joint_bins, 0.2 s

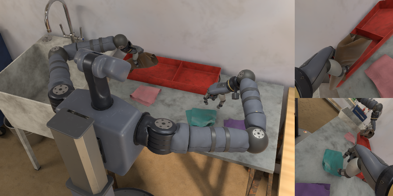R joints 73 64 -68 91 123 -82 -71, 487 -279 117, -1 10 -99, -10 99 10, 26, tips 15 18 125, 15 75 126, 7 43 74, -10 40 66, -21 39 59. L joints 88 48 -84 101 62 -69 50, 608 194 130, 0 0 -100, -99 13 0, 13, tips 18 -34 124, 20 -60 125, 4 -63 125, -12 -59 122, -27 -68 109. Torso joints 606. Base. Camera -539 -555 1141, 62 38 -68, 48 -88 -6

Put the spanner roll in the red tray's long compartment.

128 128 128 128 128 128 128 69 128 128 128 128 128 128 128 128 128 128 128 128 128 128 128 127 115 127 116 119 121 145 0 128 128 128 128 128 128 128 128 128 128 128 128 128 128 128 128 128 128 128
